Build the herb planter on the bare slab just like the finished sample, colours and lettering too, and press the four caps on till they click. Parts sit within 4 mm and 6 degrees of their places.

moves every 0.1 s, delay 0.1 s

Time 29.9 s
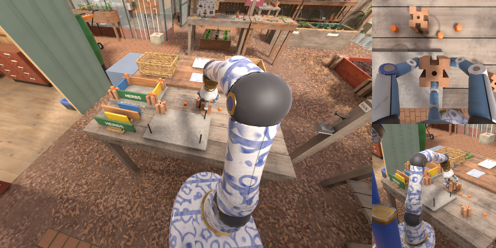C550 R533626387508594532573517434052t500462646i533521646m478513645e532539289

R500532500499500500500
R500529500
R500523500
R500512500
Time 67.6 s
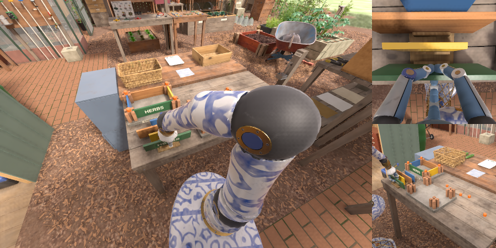C550 R477646340486593535597519487007t500494646i506504646m482511647e530536274

R502477493
R504476491
R504478490
R504481491
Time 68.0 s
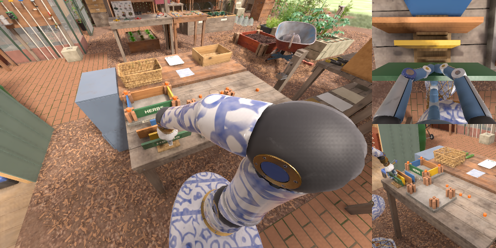C550 R478636337486593535597519487007t500494646i506504646m482511647e532534265

R502489494
hold
hold
hold
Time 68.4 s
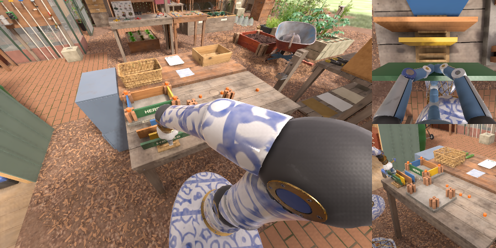C550 R479633335486593535597519487007t500494646i506504646m482511647e533534259

R509488504499499499500t500510494i488493492m515491492
R519477509t500517490i480488485m524486486
R528471513499500499500t500521486i475485479m529483480
R535470517499500498500t500521486i474485478
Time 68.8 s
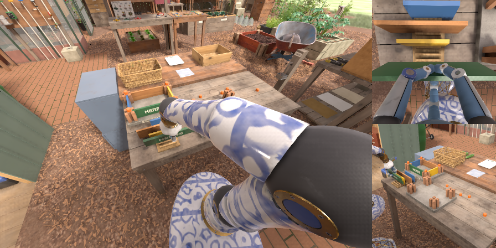C550 R484626338487593534598518488005t500495645i505504645m483510646e534534256

R540473520499500497500t500521486
R544479522499500497500
R546487523500500497500
R548493524501500497500
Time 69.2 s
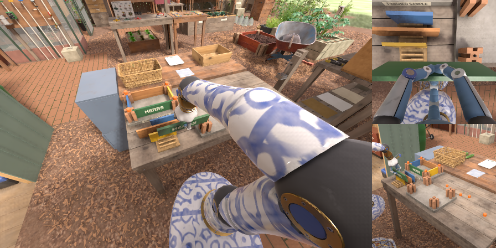C550 R502616347490594533598515488005t500495645i505504645m483510646e536534252

R548497523500501497500
R548499524500501497500
R548500524499500497500
R548499524498500498500
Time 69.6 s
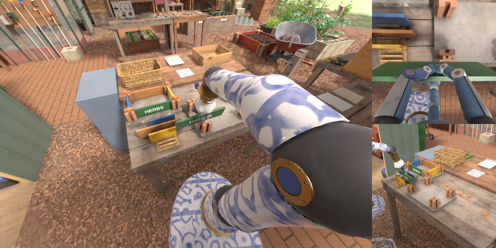C550 R523615357494594533599511487005t500495645i505504645m483510646e537534257

R548499524496500498500
R548499525495500499500
R548499525494499499500
R548499525494499499500
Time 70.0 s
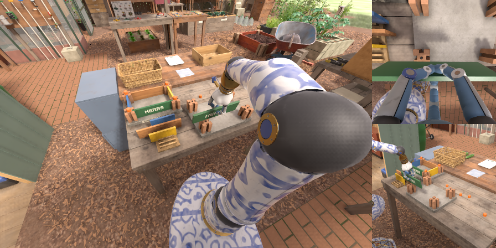C550 R544615367495596526599508487005t500495645i505504645m483510646e538535269

R547499524493500500500
R544501522493500500500
R532507516495500500500
R518512509497500499500
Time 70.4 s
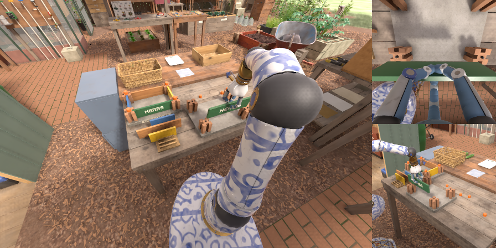C550 R563616376495599515599507487005t500495645i505504645m483510646e542539287

R508508504
R503503501
hold
hold
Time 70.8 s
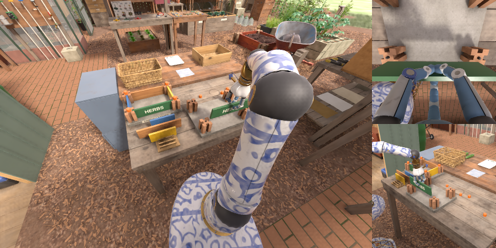C550 R567619378495599514599506487005t500495645i505504645m483510646e544541293

R497504504498500499500
R496509507497499498500
R496510508497499498500
R497508506
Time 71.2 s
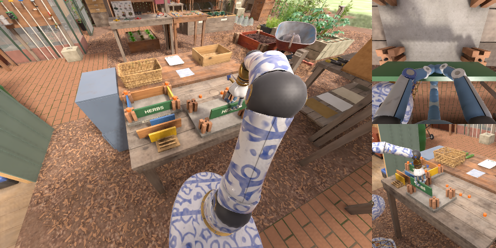C550 R566622380497599511599504488005t500495645i505504645m483510646e544542295

R498508504499500499500
R499508501
R500509500
R500509499
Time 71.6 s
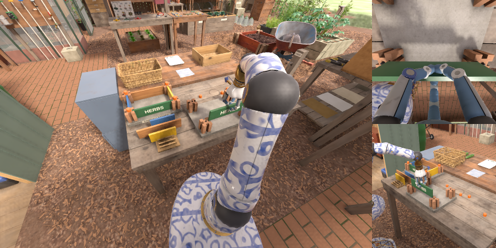C550 R565625381498600509599503488005t500495645i505504645m483510646e544544298

R500506500
R500502500
hold
hold
R501510500
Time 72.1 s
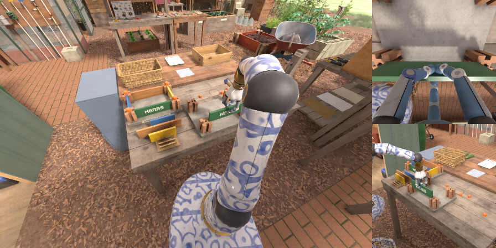C550 R565628381498600509599503488005t500495645i505504645m483510646e544544299

R501522500
R501529500
R500529500
R500526500
